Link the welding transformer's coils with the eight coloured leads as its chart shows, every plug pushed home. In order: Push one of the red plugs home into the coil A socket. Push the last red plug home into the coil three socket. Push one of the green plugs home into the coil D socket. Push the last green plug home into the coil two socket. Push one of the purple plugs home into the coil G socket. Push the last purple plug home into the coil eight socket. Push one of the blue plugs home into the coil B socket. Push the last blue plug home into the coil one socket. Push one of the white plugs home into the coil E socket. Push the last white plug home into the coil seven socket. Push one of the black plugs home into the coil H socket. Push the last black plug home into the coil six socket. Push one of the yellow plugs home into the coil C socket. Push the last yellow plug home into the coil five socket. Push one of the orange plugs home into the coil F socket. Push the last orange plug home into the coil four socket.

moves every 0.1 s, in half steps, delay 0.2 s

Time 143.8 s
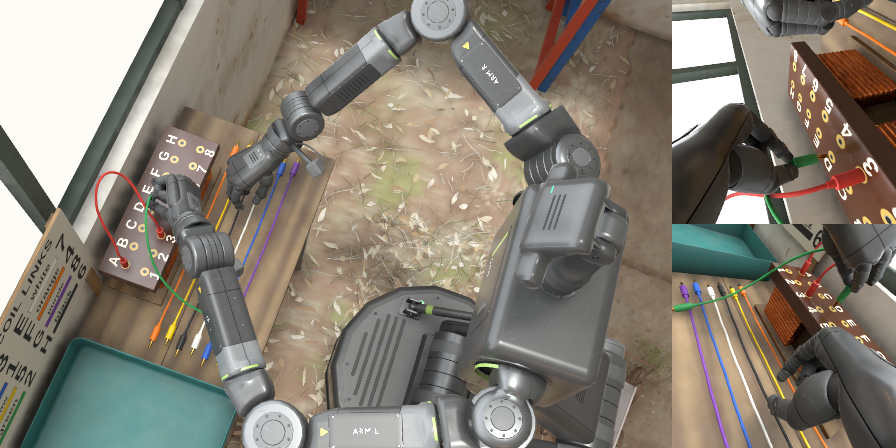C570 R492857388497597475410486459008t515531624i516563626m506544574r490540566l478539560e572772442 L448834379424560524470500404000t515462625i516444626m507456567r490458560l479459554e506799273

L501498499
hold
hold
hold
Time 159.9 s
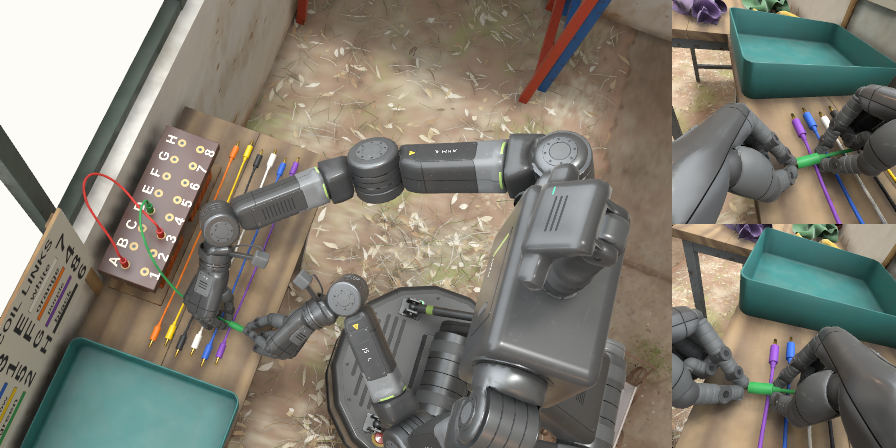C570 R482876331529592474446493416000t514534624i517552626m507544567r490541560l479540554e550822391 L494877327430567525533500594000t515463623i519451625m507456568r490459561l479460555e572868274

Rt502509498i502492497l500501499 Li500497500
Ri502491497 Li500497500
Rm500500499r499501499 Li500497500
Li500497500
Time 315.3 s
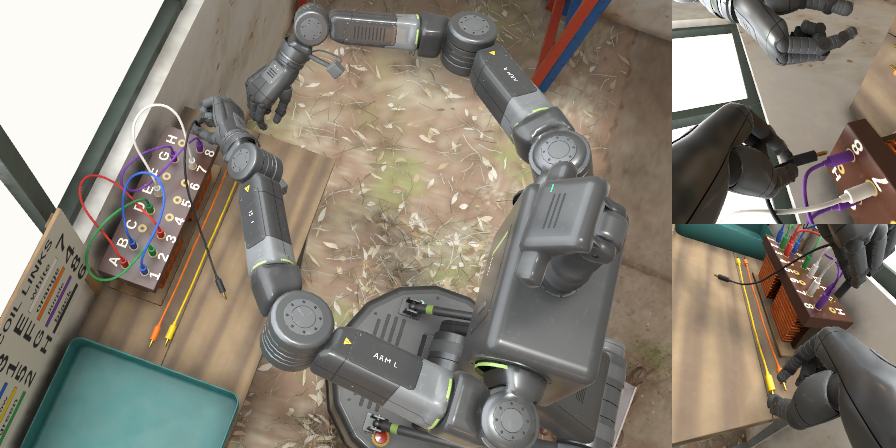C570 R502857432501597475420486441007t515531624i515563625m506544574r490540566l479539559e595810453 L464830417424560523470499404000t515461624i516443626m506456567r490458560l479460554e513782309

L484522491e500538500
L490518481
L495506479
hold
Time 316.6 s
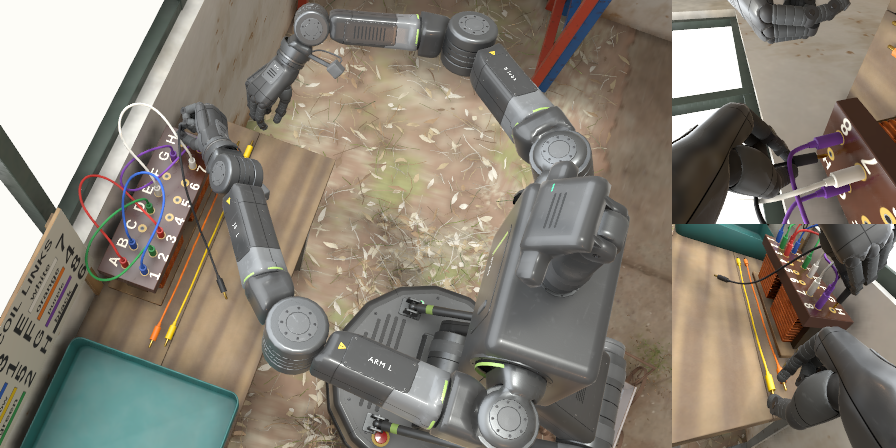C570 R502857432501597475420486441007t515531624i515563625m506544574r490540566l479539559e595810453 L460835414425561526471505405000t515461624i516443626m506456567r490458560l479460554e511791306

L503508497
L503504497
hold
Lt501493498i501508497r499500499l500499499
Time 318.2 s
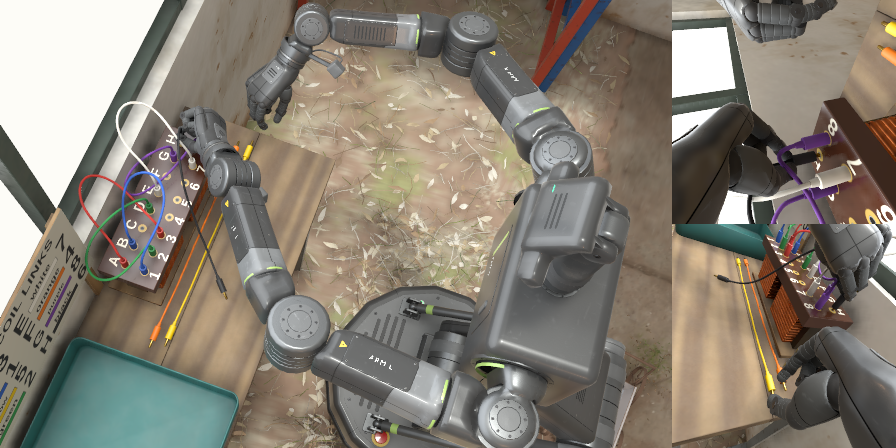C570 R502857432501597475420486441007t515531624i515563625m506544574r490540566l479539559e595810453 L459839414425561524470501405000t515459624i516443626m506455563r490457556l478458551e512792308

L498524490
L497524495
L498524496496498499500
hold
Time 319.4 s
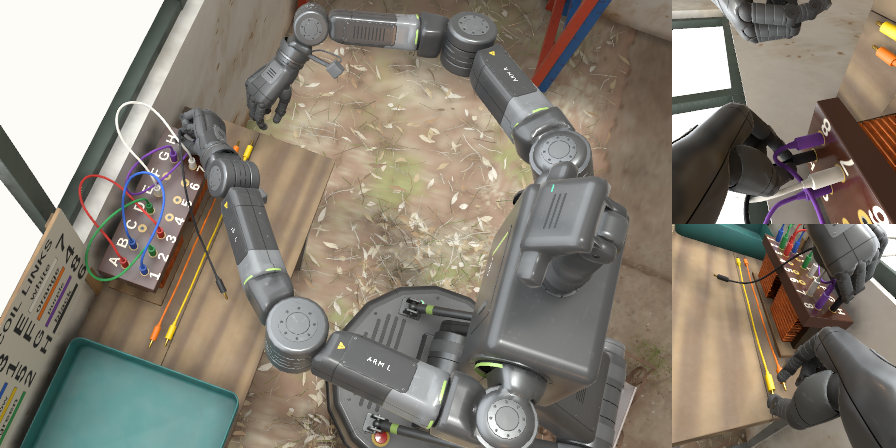C570 R501857432501597475420486441007t515531624i515563625m506544574r490540566l479539559e595810453 L459840414425562523470500405000t515461624i516442625m506456566r490458560l479460554e512793308

L530420487t500507500i499496500m500499504r500500502l500500502
L539418484t500503500i500498500r500500502
L558426480r500500502
L576438472501498499500t499498500i500502500r500501503l501501502e489458461
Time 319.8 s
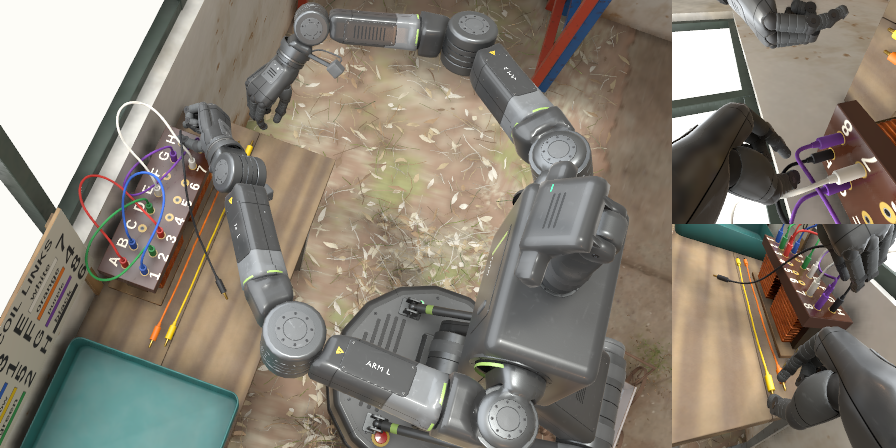C570 R502857432501597475420486441007t515531624i515563625m506544574r490540566l479539559e595810453 L464830413425562523470500405008t515470624i515437625m507456574r490459563l478460557e510786303

L586462458507494493500t500495499i500504499r500501502l501500501e486482453
L578482449512486487500t500498500i500502500e486508447
L551500446519480479500t500497499i500503499e486534450
L523508451523476477500t500501501i500499501
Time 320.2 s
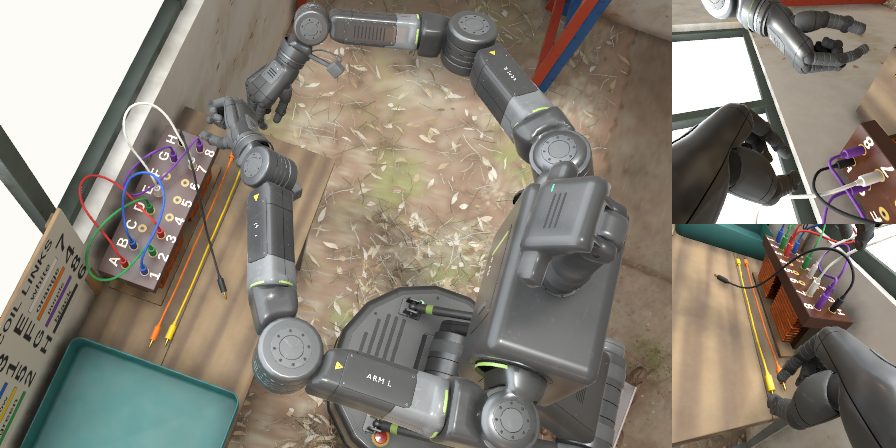C570 R502857432501597475421485441007t515531624i515563625m506544574r490540566l479539559e595810453 L478819407426563523473503404005t515467624i516439625m507456574r490460566l479461559e508782293

L506514454524474476500
L502514456524474476500
L499514456523474475500
L500514455523474475500
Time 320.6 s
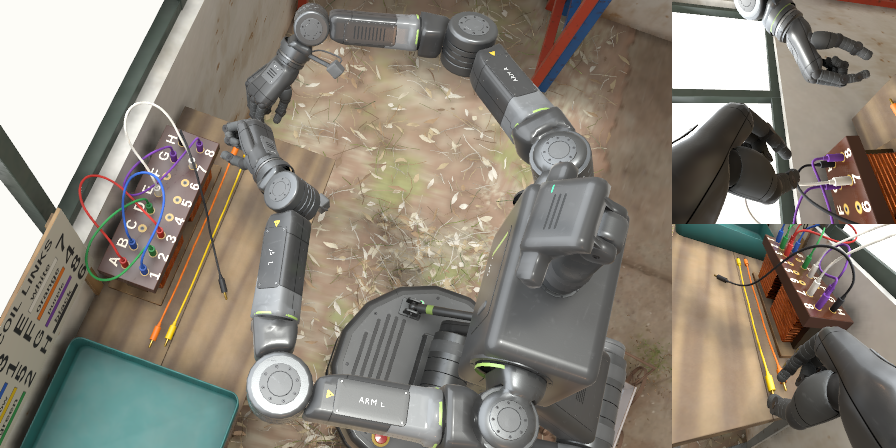C570 R501857432501597475420486441007t515531624i515563625m506544574r490540566l479539559e595810453 L483822397433571522493523403006t515468625i516439626m507456574r490460566l479461559e506792284

L500514455524476476500
L500514455524476476500
L499514456523474477500
L499514456523474477500
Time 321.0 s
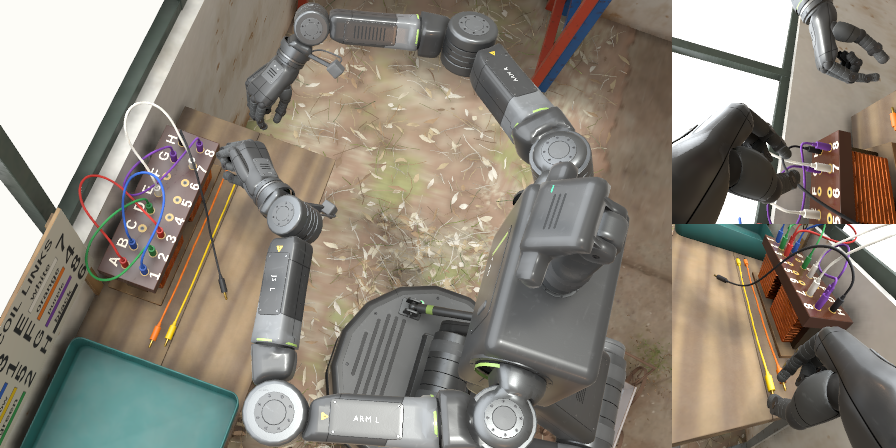C570 R502857432501597475420486441007t515531624i515563625m506544574r490540566l479539559e595810453 L483825389441577523511536408006t515468625i516439626m507456574r490460566l479461559e507802276

L500516455524474476500e511540464
L499516453524474476500
L499518453524474476500
R500498492t500501500i500499500 L500520455523476477500
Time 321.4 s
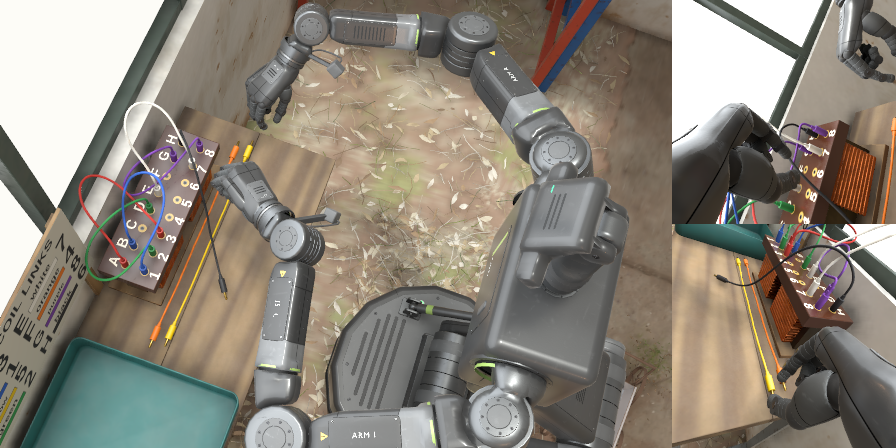C570 R502857432501597475420486441007t515531624i515563625m506544574r490540566l479539559e595810453 L483828381450582527533547418006t515468625i516439626m507456574r490460566l479461559e509810268

R493498469500506497500t500504499i500496499r500500499 L500522455524476476500
R485500438498512496500t500501500i500499500r499500500 L500522455524474476500t500495500i500504500
R478500411496520496500t500504499i500497499 L500524455523474477500t500493500i500506500
R473500395494524495500t500498500i500502500 L500524455523476477500i501507500
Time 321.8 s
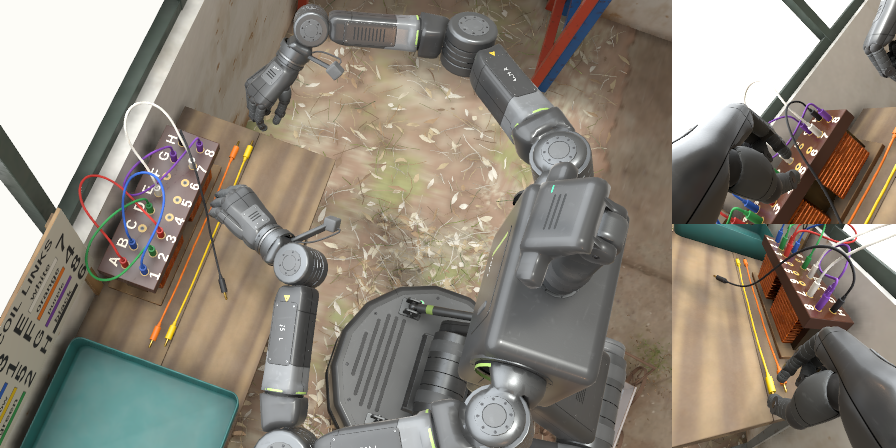C570 R501857429502597475419486443004t515533624i516560625m506544574r490540566l479539559e594811453 L483832373458585533554552434006t515468625i516439626m507456574r490460566l479461559e513819261

R470500387493526493500t500503499i500497499r500500499e472498489 L500526455524476476500t500494499i501507499
R468500383493524493500t500506498i501494498m500500497r501500497l500500497e464496484 L499528453523474475500t500498499i501504499
R467502387494524495500l501500497e456498480 L500530455521474476500t501493498i501507498m500500499r500500499l500500499
R464502387493526496500m500500497r500500497e450502472 L500532455523476477500t501491497i501509497m500500497r500500497l500500497
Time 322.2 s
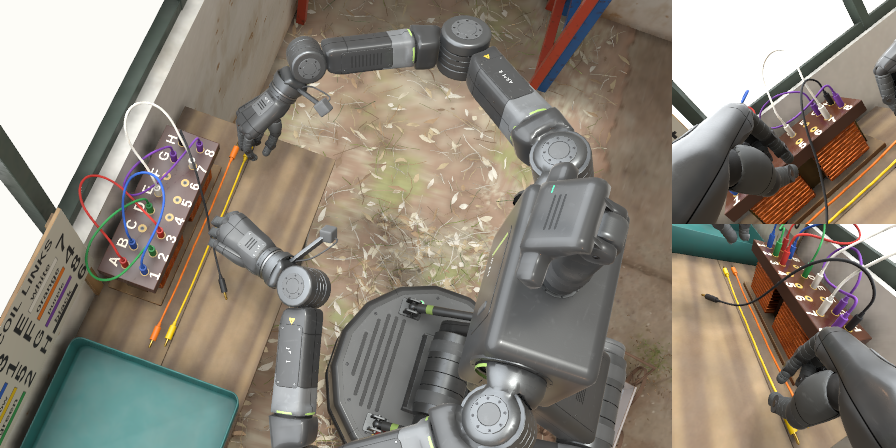C570 R495857409501595470410488457002t516534623i516559624m506544574r490540565l479539559e590811451 L483838364466585540572551453000t515460625i516447626m507456574r490460566l479461559e518827255

R463504389493526496500t500502500i500499500m500500497r500500497l501501497 L502534456524476476500
R460502389494526495500m500500497r500500497 L500532455524476476500t500496499i500503499m500500497r500500497l501500497
R459506390494526495500t500493503i499507503m500499503r500500502l500500502 L502536456523474477500m500500497r500500497l500500498e531526469
R457506392494526495500m500500505l500499503 L500536455523474477500i501503499m500500497r500499498l500499498e532524467
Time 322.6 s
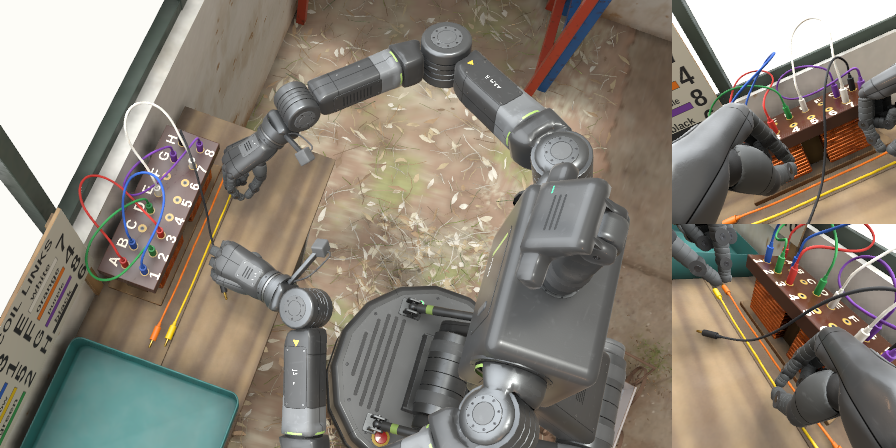C570 R488859387499594466404490473000t516540622i517554623m506544569r490540561l479540555e579812444 L483844356473583548586543474000t515459624i517448625m507456571r490460563l479460557e525833248

R461516400494524495500i499506502 L502536456524474476500
R462524410494520495500r500500502l500500502 L502536456524476476500
R474540436m500500501r500500502 L502538456524476476500
R484542464499506501500 L500536457523476477500t500497499
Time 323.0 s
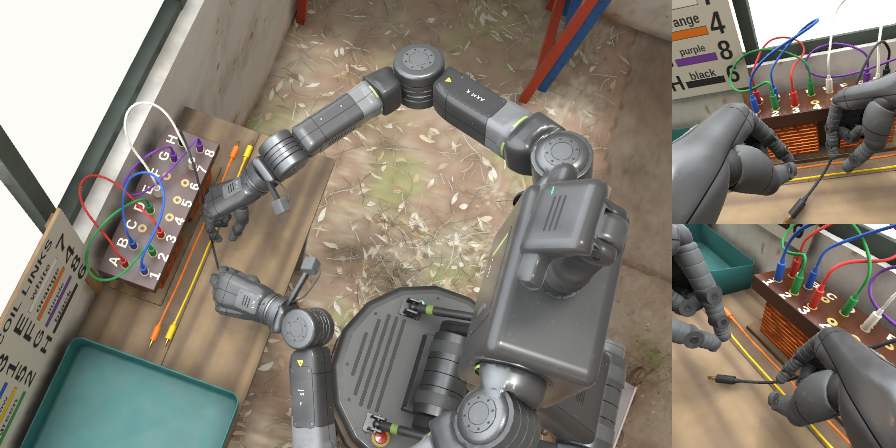C570 R479861366498593463401493490004t516533625i516561626m506544574r490540564l479539558e567816432 L484851347477579557595531497000t515459624i517448626m507456568r490459560l479460555e532838241

R495532488l500500501 L503538457521474476500
L502538459521474476500
R501500501500500500500 L502544464523476477500
L499552475520478480500e532516488
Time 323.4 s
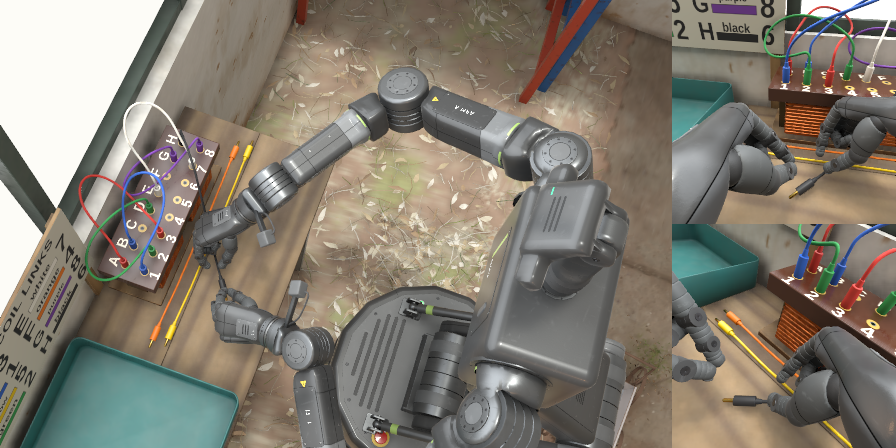C570 R476868359496592462400493494005t516533625i516561626m506543574r490540566l479539559e565820427 L484859339479573565598514516000t515459624i517448626m507456568r490459560l479459554e540842236

L497554495512486487500i500503499
L495550514505494494500
L498532517
hold
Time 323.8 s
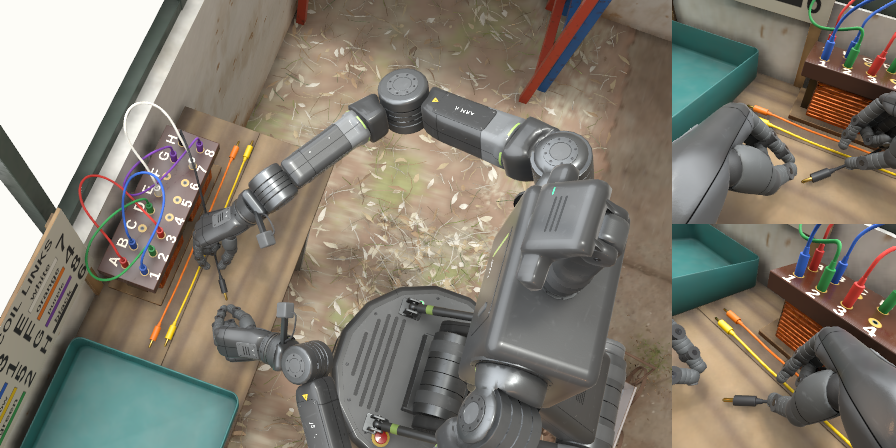C570 R476868359497592462400494493005t516533625i516561626m506543574r490540566l479539559e565820427 L483869336478567571596500529000t515459624i517448626m507456568r490459560l479459554e545846236

hold
hold
L501498501
hold
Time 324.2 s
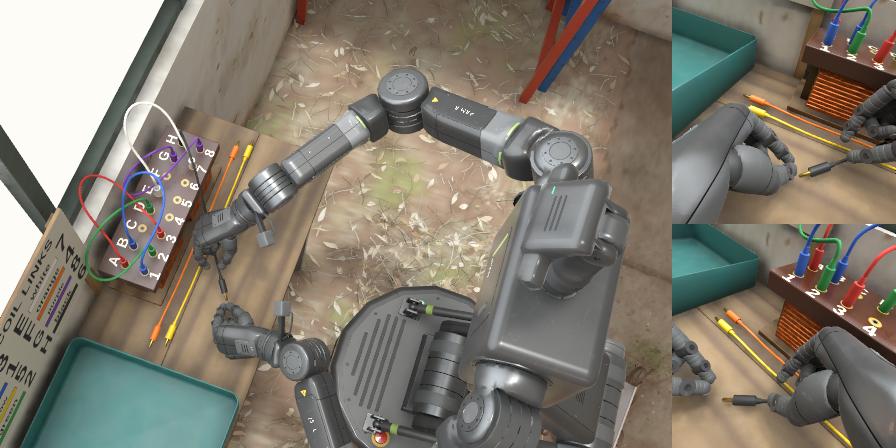C570 R476868359497592462400494493005t516533625i516561626m506543574r490540566l479539559e565820427 L483872337478567571596500529000t515459624i517448626m507456568r490459560l479459554e546847237

R502498504
hold
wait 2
R504496501497492506500 L504496504494498497500
R506496503498484511500 L507494507487498496500
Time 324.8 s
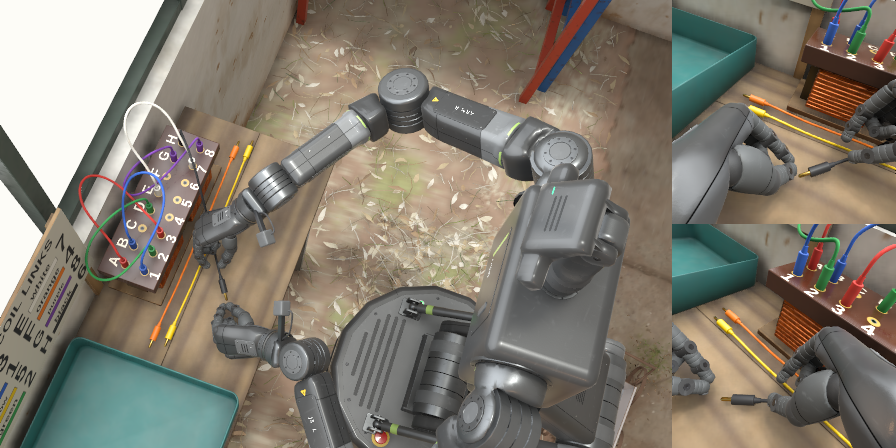C570 R476868359497592462400494493005t516533625i516561626m506543574r490540566l479539559e565820427 L482872337478567571596500529000t515459624i517448626m507456568r490459560l479459554e545847237

R507498504498476517500e511496518 L508494509486498495500
R509500505497470521500 L507494507487500496500
R507498507496470523500 L506496505491500498500
R507498504497472521500
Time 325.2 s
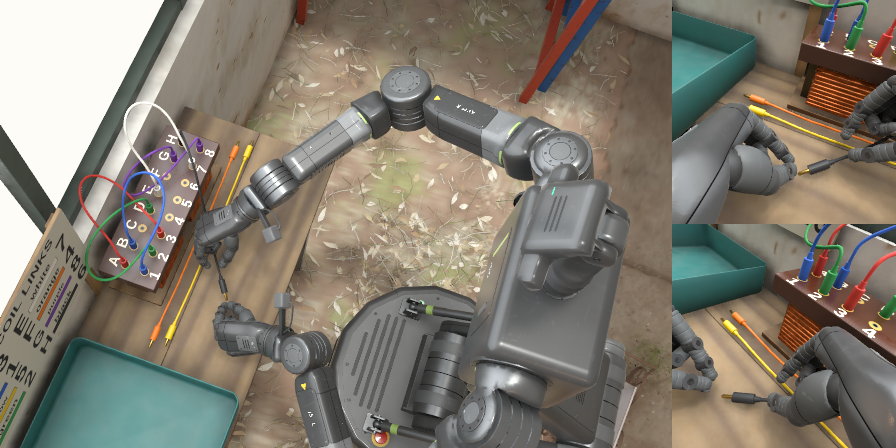C570 R476868360494592460403485482005t516533625i516561626m506543574r490540566l479539559e567819430 L483872338479572566595500531000t515459624i517448626m507456568r490459560l479459554e543847241

R506498503498476517500
R504498501498482511500
R501496501498490509500 Lt501497499
hold
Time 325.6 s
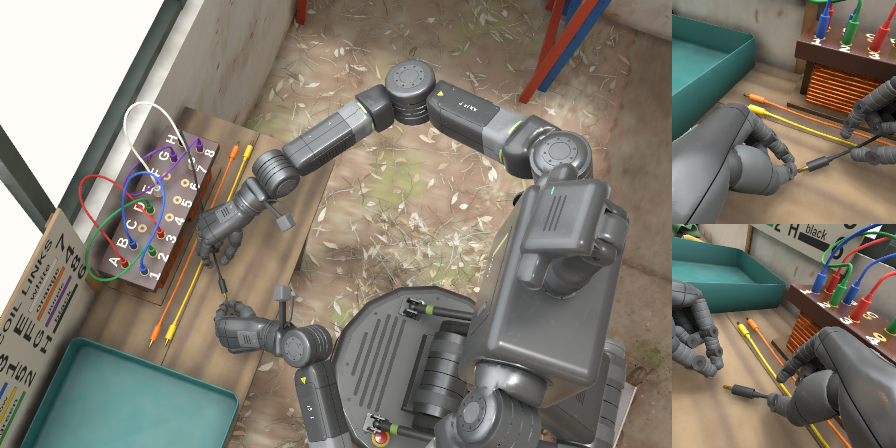C570 R477868360489590457410473465005t516533625i516561626m506543574r490540566l479539559e569821431 L484872339480574564595500530000t515459624i517448626m507456568r490459560l479459554e542847241

R503498500 Li501502499
hold
R503498500
Li500503499
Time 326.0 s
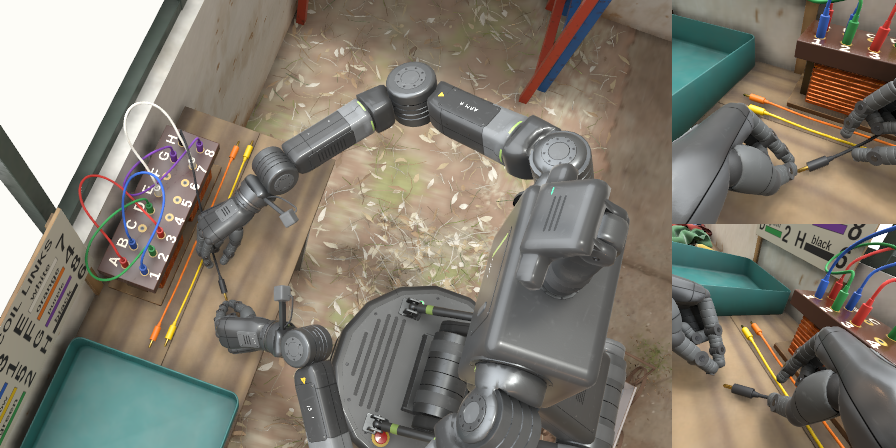C570 R477868360488589456412470463005t516533625i516561626m506543574r490540566l479539559e570821431 L484872339480574564595500530000t515459624i517447625m507456568r490459560l479459554e542847241

Lt500498499
L500498503
hold
hold
hold
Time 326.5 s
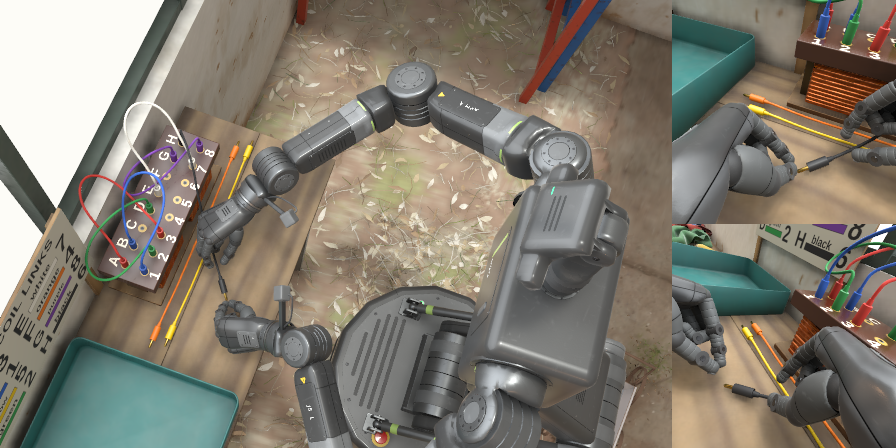C570 R477868360488589456412470463005t516533625i516561626m506543574r490540566l479539559e570821431 L484872339480574564595500530000t515459624i517447625m507456568r490459560l479459554e542847242

L497506516500498500500
R501498499500502497500 L493516529t500497499
R504504493500506494500 L494520527
R506510484501512490500 L498518514
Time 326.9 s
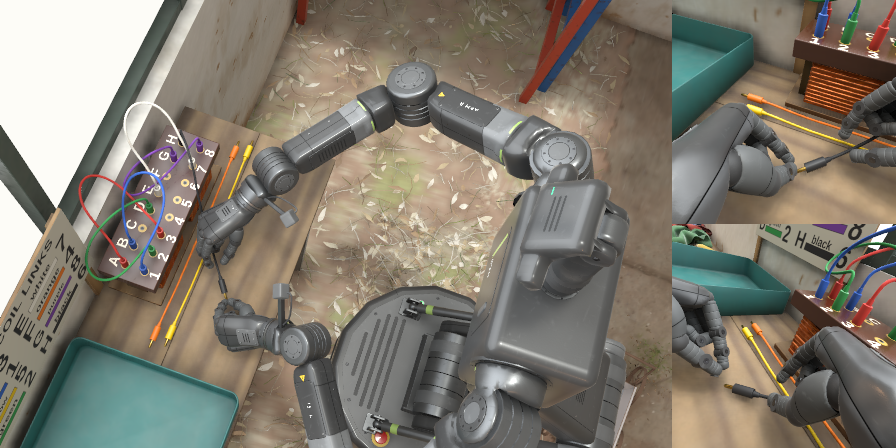C570 R477868360489589456412471463005t516533625i516561626m506543574r490540566l479539559e569821431 L483873342480574564595500531000t515459624i517447625m507456568r490459560l479459554e542849245

R510516474502516486500 L502516504e502502504
R508516473501518484500 L503516500e501500501
R506518481501514487500
R504518490501510493500e495504490 Lt501496499i501504499
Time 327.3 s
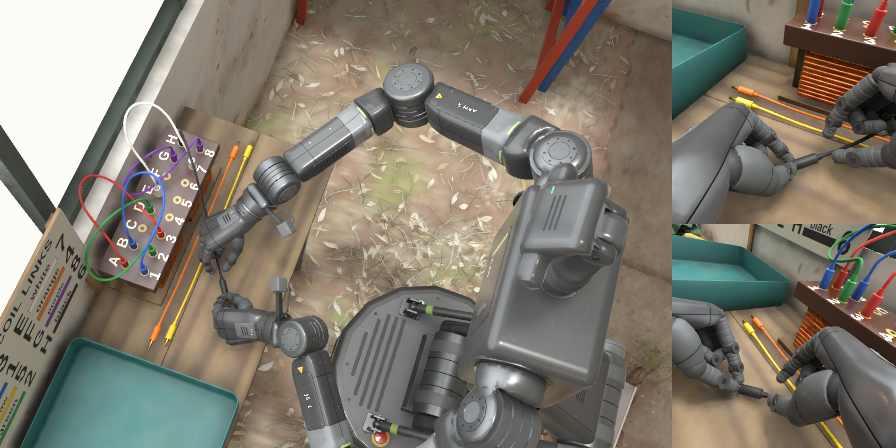C570 R479871356492590457406479472005t516533625i516561626m506543574r490540566l479539559e568821429 L482877343479574564595500531000t515459624i517448625m507456568r490459560l479459554e542850246

R503518497 L501502501t500495498i501505498m500500499r500500499
R503516500 Ll500500499
R501510501 Lm500500498r500499498
Lt500494499i500506499
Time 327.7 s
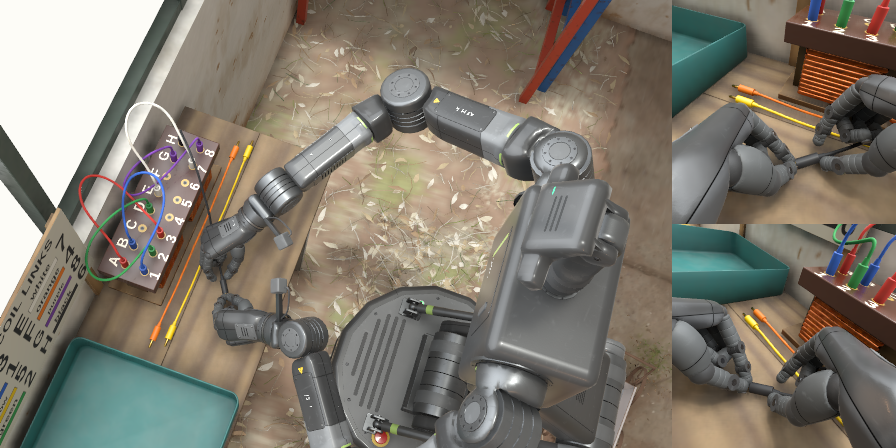C570 R479875355493591458405482476005t516533625i516561626m506543574r490540566l479539559e567822428 L482877343479574564595500531000t515458623i517449625m507456567r490459560l479459554e542850246

hold
Rt499500500 Li501506498
Lt501493498i501507497
R503498500 Lt501491498i501508498
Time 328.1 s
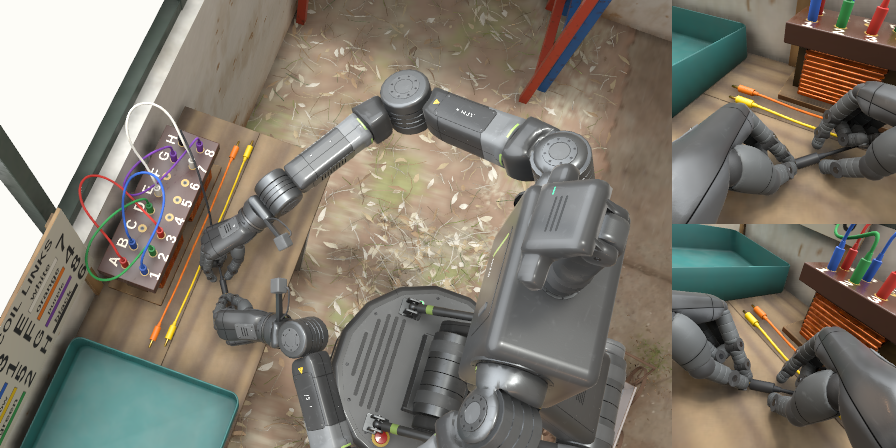C570 R479876355493591458405482476005t515532625i516561626m506543574r490540566l479539559e567822428 L482877343479574564595500531000t515459624i517450625m507456566r490458559l478459553e542850246

Lt501489497i501508497
R503498500t500507500i500494500
Lt501490497
Rt501505500i501494500
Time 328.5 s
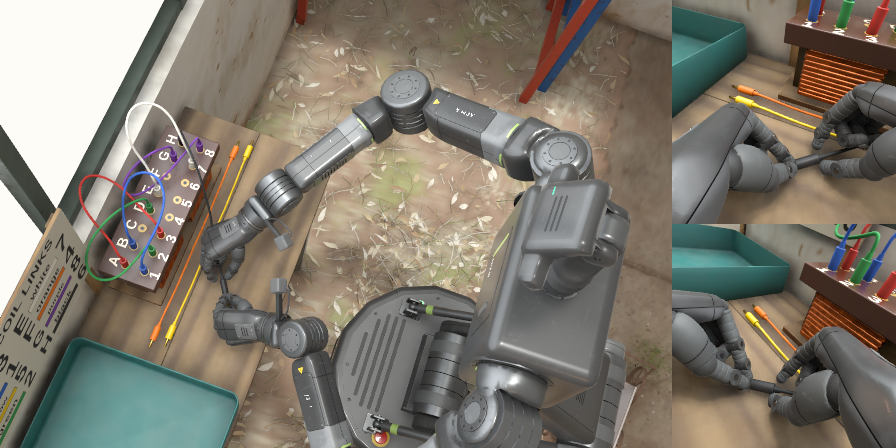C570 R479876355493591458405482476003t515533625i515560626m506543574r490540566l479539559e567822428 L482877343479574564595500531000t515458625i517450625m507456566r490458559l478459553e542850246

Rt501500499i501495500
R501498499t501508498i501493498m500500499
Rt501512496i502490496m500500497r500501498l500500498
Rt501513497i501490496r500500497
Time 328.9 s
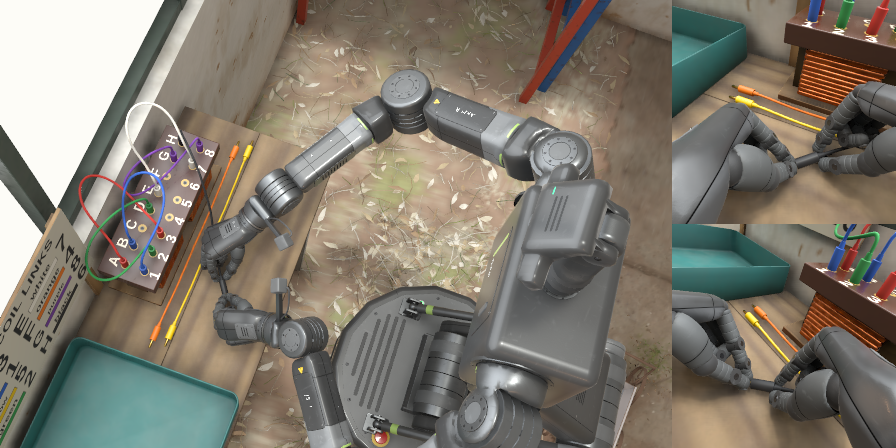C570 R479875355493591458405482476000t515536625i516555626m506543574r490540566l479539559e567822428 L482877343479574564595500531000t515458625i517449625m507456566r490458559l478459553e542850246

Rm500500497l501500497
Rt501508498i501493498m500500497r500500497
Rt501508498i501492498m500500497r500500497l501501498
Rt502510497i502490497m500500497l500500498
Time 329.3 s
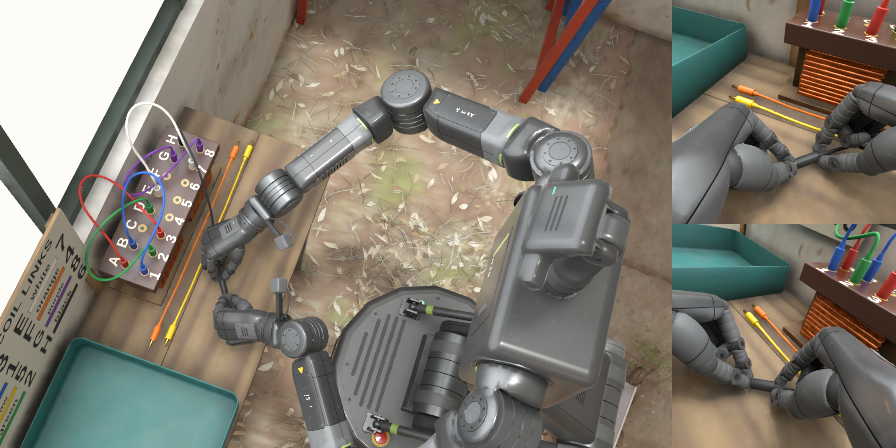C570 R479875355493591458405482476000t514539625i516556626m506544570r491540563l479539557e567822428 L482877343479574564595500531000t515458625i517449625m507456566r490458559l478459553e542850246

Rt502512496i502488496m500500497r500500497l500500498 L501500499
Rt502513496i502487496m500500497l500500498 L504484493t501496499i501504499m500500502r500501501l501500501
R501496499t502514495i502486495m500500497r499501498l500501498 L506468484t500505499i499495500m500500505r499500503l500500502
R508482497504498504500t502511497i502490497r499501498l500501498 L510450474t501510500i499489500m500501507r499500504l501503504
R514462496512494508500t501508498i501492498m500501499l500501499 L514448467t501510500i499488500m500500506r500500504l500501505
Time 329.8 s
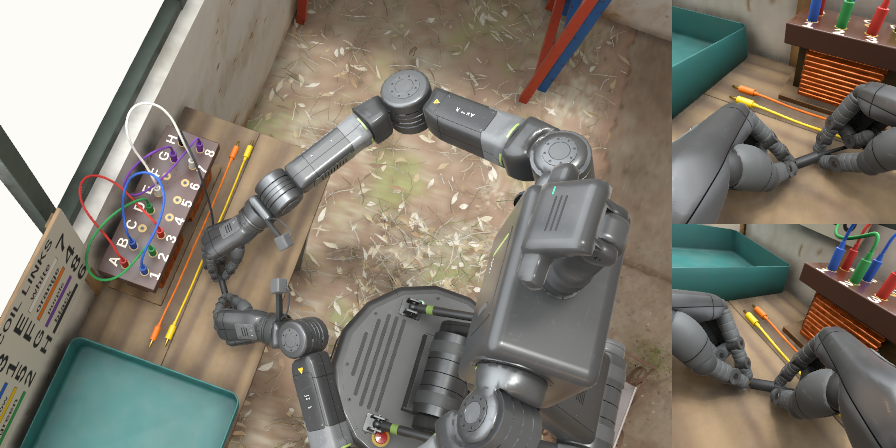C570 R479876355493590458405482476000t514539625i516556626m506544566r491540559l479540554e567822428 L483876343479574564595500531000t514459625i517448626m507456567r490459559l479460554e542849245

R516444501518490513500m500501501r500502500 L514452467t500507500i499491499r500500503
R512434505522486514500t501510497i501490497r500501501l500500501 L513466474r500500502l500500502
R504432517525484517500m500500501 L506478487497508503500l500500501e490480478
R497434527529482518500 L501488501495518506500r500501501
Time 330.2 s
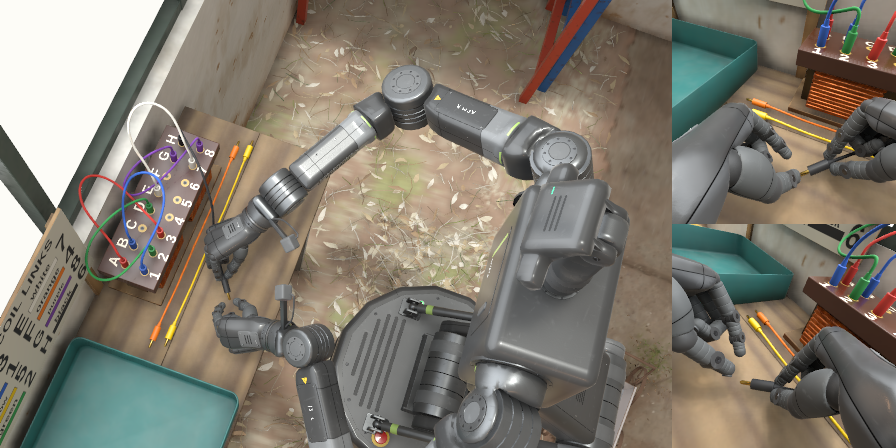C570 R481868355490593465407478470000t514538625i516556627m506544565r490542558l478541552e567818431 L485867337479574564595500531007t515469625i516437625m507456574r490458564l478461559e542845239

R493436534531482520500 L496490510493528507500
R492436536529480521500m500500501e497442521 L496490513491534508500r500501501
R493440534529480521500r500500501e500444518 L498490514489538509500
R493442534529482521500e501448517 L499490516489538512500
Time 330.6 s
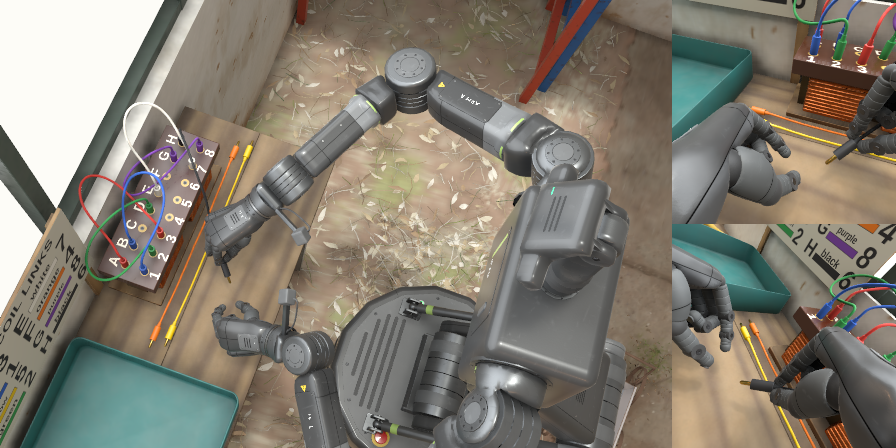C570 R480856361481596482415474455000t514538625i516555627m506544566r490542559l478541553e567808435 L485864337485576563598504518008t515469624i515437625m507456574r490459565l478461560e539841236

R495448533531482520500 L499490516491538510500
R495452533529482518500 L499490516489538509500
R493456532528480520500 L499488516489538509500
R495460533529482521500 L498488514489538512500
